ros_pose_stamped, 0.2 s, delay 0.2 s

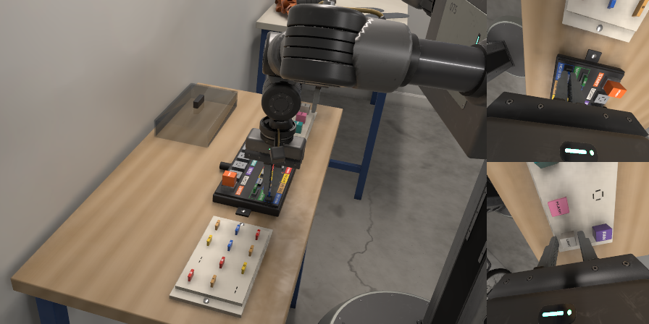R 355 -327 39, 0 0 -100, 96 -27 0, 38. L 467 95 48, 0 0 -100, 96 -26 0, 4. Camera 551 938 639, -2 -85 -53, -100 -1 7
right_pose: {position: {x: 0.3553, y: -0.3269, z: 0.0391}, orientation: {x: 0.795, y: 0.606, z: 0.000, w: 0.001}}
right_gripper: {position: 0.0377}
left_pose: {position: {x: 0.4672, y: 0.0953, z: 0.0484}, orientation: {x: -0.794, y: -0.607, z: 0.000, w: 0.001}}
left_gripper: {position: 0.0039}

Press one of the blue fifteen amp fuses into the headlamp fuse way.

right_pose: {position: {x: 0.3554, y: -0.3269, z: 0.0391}, orientation: {x: 0.795, y: 0.606, z: 0.000, w: 0.001}}
right_gripper: {position: 0.0000}
left_pose: {position: {x: 0.4674, y: 0.0952, z: 0.0493}, orientation: {x: -0.794, y: -0.608, z: 0.000, w: 0.000}}
left_gripper: {position: 0.0159}
